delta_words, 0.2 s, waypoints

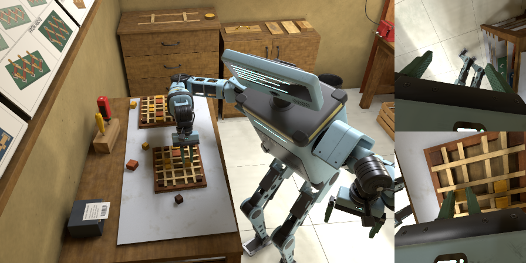R -71 981 1018, 5 94 -34, -99 0 -15, 24. L 410 808 555, 0 100 0, -90 -1 44, 110. Base. Camera 1057, -2 63 78, 100 3 0

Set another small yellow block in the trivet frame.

R down 12 tipnear 1 cw 1 close 10 L tipaway 0 B500500500
